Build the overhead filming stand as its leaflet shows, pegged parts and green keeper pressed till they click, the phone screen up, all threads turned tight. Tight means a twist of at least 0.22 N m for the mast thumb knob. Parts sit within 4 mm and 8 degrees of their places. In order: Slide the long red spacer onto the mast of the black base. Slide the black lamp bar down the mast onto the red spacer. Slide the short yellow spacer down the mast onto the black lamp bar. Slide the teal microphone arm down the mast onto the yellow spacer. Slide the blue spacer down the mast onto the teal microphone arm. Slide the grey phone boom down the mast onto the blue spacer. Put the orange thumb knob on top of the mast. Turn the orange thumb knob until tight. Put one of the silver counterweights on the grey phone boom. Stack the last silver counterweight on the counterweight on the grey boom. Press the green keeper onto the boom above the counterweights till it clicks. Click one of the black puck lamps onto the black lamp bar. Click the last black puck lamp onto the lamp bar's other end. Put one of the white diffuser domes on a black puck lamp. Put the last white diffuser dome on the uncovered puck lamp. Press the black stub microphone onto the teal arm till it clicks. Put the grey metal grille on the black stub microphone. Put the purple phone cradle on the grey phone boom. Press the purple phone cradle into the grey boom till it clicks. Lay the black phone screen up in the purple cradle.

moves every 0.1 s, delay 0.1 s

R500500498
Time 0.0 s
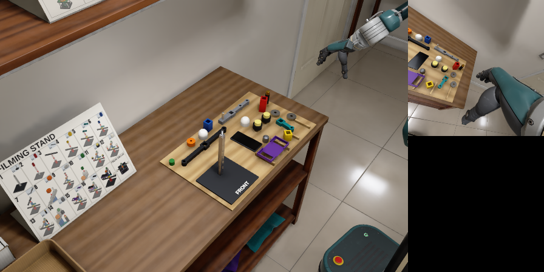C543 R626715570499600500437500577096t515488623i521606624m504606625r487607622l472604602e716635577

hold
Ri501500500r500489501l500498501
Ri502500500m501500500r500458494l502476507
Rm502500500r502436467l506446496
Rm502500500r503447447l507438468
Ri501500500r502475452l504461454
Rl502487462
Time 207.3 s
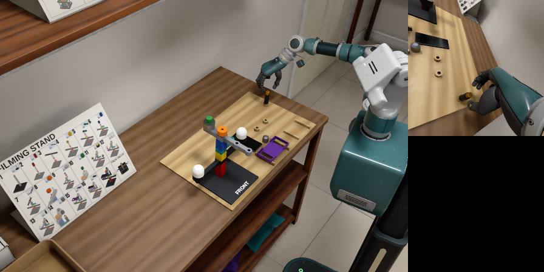C543 R578767612500600501401500484036t515521624i523573625m506572625r490540566l479539560e666706569

R500521499
R500521498t500503500i500498500m500497500
R500520498t500508500i500492500m500492500
R500517498500501500500t500512500i500489500m500488500
R501509499t500511500i500488500m500488500
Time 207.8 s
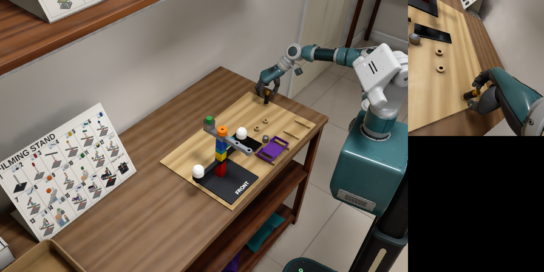C543 R578777612500600501401500484034t515522624i523572625m506571625r490540566l479539560e664709570

R501502499500500500500t500509500i500495500m500495500
Rt500498500i500495500m500500499
Rt501509497i499496499m500495498r500500499l500500499
Rt502519493i499491497m499489495r500500497l500500497
Rt502521493l501500497
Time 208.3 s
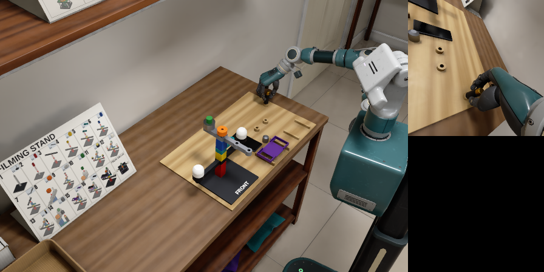C543 R578780612500600501401500484015t515531625i524560626m507561625r490540566l479539559e664709570

Rt502519493r500500497
Rt502519493i498491497m500490496r500500497l501501498
R500496498r500500497l501500498
R500485498r500500497l500500498
R499470496r500500497l500500498
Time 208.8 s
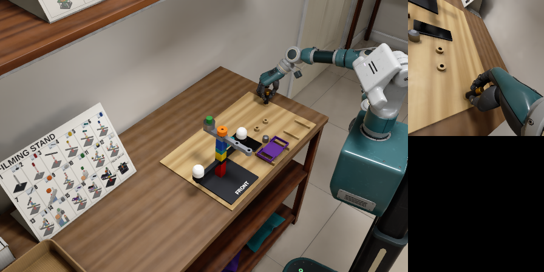C543 R578780612500600501401500484012t515533624i524560625m507560625r490540562l479540555e664709570

R495456488500503500500
R490449476500506500500t501518494r500501497l500501498
R483456462500510500500
R477469451500513500500t502521492i498489496m499488495l500501498
R473479444500514500500t502524491i498488495m499487494r499501499
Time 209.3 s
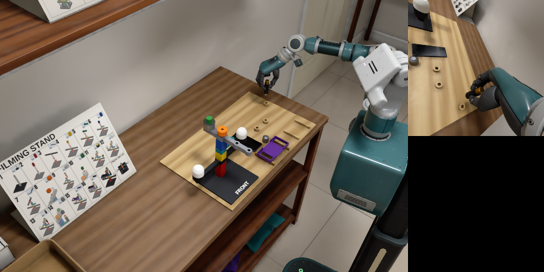C543 R574759602500600501400500493012t515533624i524560625m507560625r491541558l479540553e670705568

R472484442500515500500t502526489i498486494m499486493l500501499
R472485441500516500500i498487495m499486494r499501499
R472486441499516500500r500501499
R472486441499516500500r500502499
R472486442500516500500
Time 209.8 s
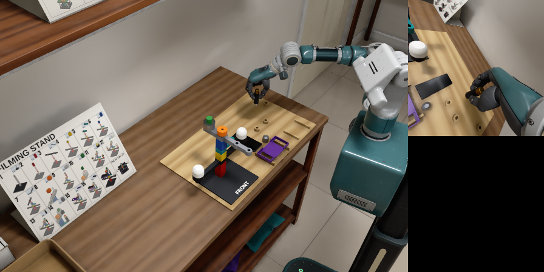C543 R560750575500600501402500518011t515533624i525559625m507560625r490542557l478542551e664705570

R472485442500515501500
R472485441499515500500
R472485441499516500500
R472486442500516500500e431467493
R474487444500515500500e432461485
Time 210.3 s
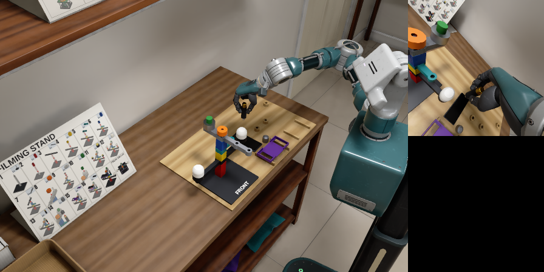C543 R543742540500600500412500548011t515534624i525559625m507560626r490543556l478542551e634703573

R477488449500514500500
R484499463499510500500
R491508479500505500500
R497510492500502500500
R500506497
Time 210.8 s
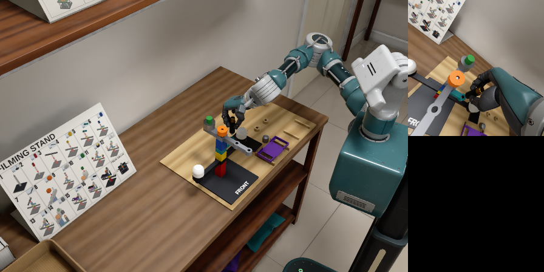C543 R532739518500600501424500565011t515534624i525559625m507560626r490543556l478542551e605693565

hold
R500501498500500500500
hold
hold
hold
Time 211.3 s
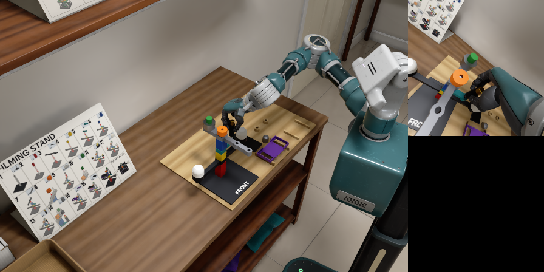C543 R532742517500600500424500565011t515534624i525559625m507560626r490543556l478542551e604694565

R501500497502500500500
R501502496506500500500
R501503496506500500500
R500504497
R501505498501500500500
R501505499
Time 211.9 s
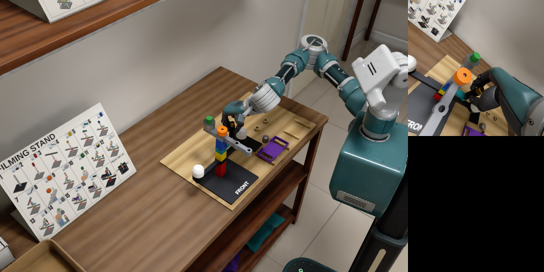C543 R532743517500600507424496565011t515534624i525559625m507560626r490543556l478542551e602694563

R500504499t503526490i496486495m499486493
hold
hold
hold
R501501499t504530486i498484493m499484492
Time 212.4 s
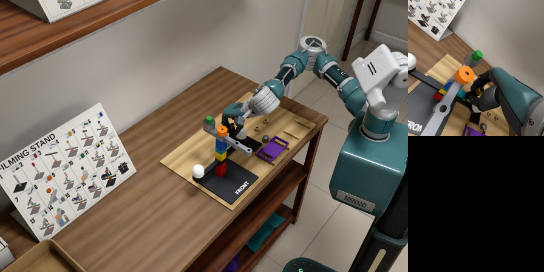C543 R532745517500600507424495565011t515533624i523560625m507560625r490543556l478542551e601695563

R501503499t504533484i498482492m498482491
R501506498t504534484
R501508498
R501510498i495481491m503486492
R501513499t504535481i494477489m503487492
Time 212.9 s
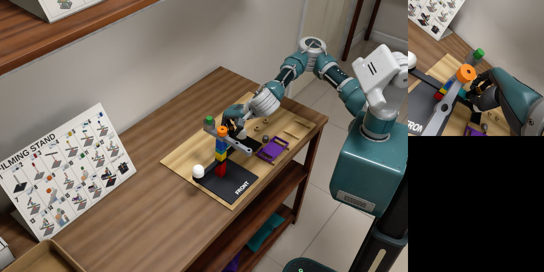C543 R532747517500600507424495565006t516536623i526560625m502554623r490543556l478542551e601696563

R500517499t505539477i494477490m502484491
R499520497t502542473i493472488m498483489e499506500
R498519496
R498518497i495471487
R497513498
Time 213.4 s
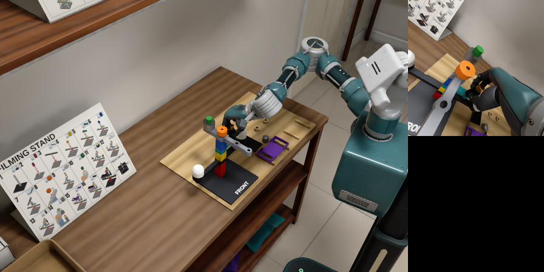C543 R533748517498600508425493565005t521538622i526564626m505553622r490543556l478542551e602696563

R497508497
R497503497
R497498497
R497498497
hold
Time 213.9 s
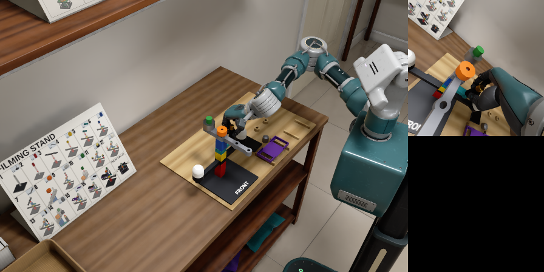C543 R533747517500600507424495565005t521538622i524564626m505552622r490543556l478542551e602696563

hold
R500499498
hold
hold
hold
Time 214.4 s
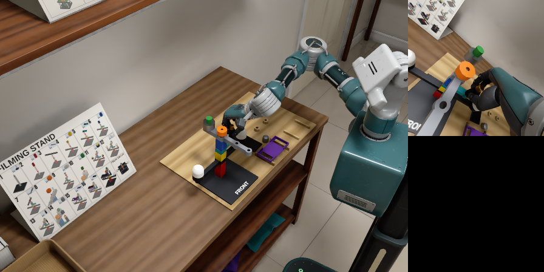C543 R533747517500600507424495565005t522538622i524564626m505552622r490543556l478542551e602696564

R501499499
hold
hold
hold
R500499498t499531484i497478492m499489493
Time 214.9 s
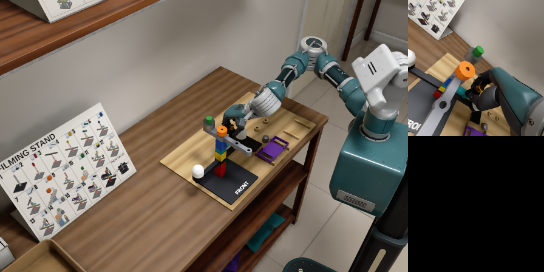C543 R533747517500600507424495565005t522538622i524565626m506552622r490543556l478542551e602696564

R498499498t499510496i499493498m500497498
R497498497t500499500i500501500m500501500
Rt501498500i499502500m502506503
Rt500498500i499502500m501506502
Rt500498500i499502500m500507502
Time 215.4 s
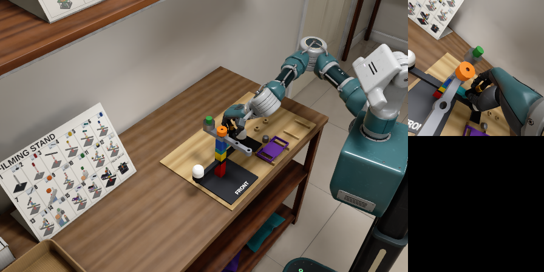C543 R533747517500600507424496565008t522535623i524567626m505549621r490543556l478542551e602696563

Rt498494500i500505499m501514503r500499502l500499501
Rt496489501i500507499m501523504r500497503l501498503
Rt495490501i500504499m502525504r500498506l501498506
Rt495494501i501500500m502520502r500500505l500500504
Ri500497500m501503501r500500503l500500503
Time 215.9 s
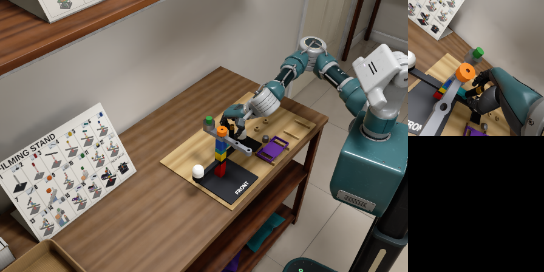C543 R532747517500600507424495565027t520528623i524573625m505566624r490541558l478540553e601695563

Rt498499501m500495500r500500502l500500502
Rr500500502
Rr500500502l500500502
Rr500500502
Rm500499500
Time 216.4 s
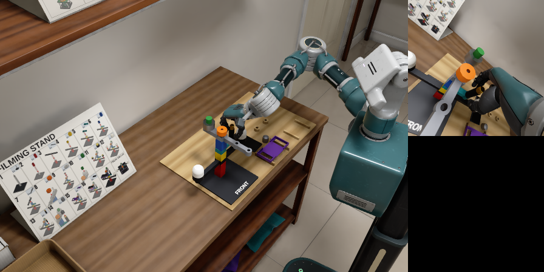C543 R532747517500600507424495565033t515523625i524571625m507571625r490541564l478540559e601695563

hold
R500500499r500499501l501499501
R500501499
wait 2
R502498500
R510494509500501500500
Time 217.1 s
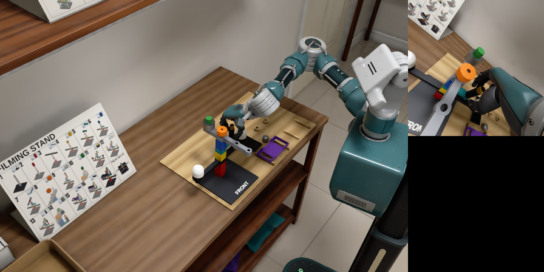C543 R532747517500600507424496565032t515523625i524571625m507570625r490540566l479539560e601696563

R520491520500504500500t500499500i500501500m500502500
R532497532500510500500
R538507538499516500500e544505516
R539523536498523500500e536512511
R536537531498529500500e525519507
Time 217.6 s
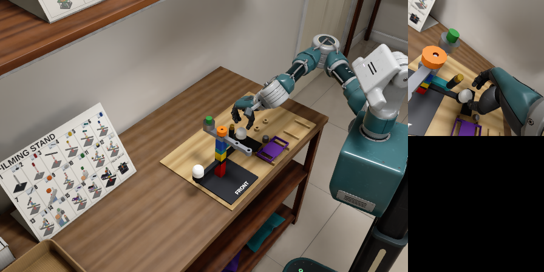C543 R545747530501600506434496575034t515522625i524571625m507572625r490540566l479539560e617696570

R534545528499531500500
R533546527499531501500
R532544526499531501500
R530541524499529501500
R522531517499521501500e513512500
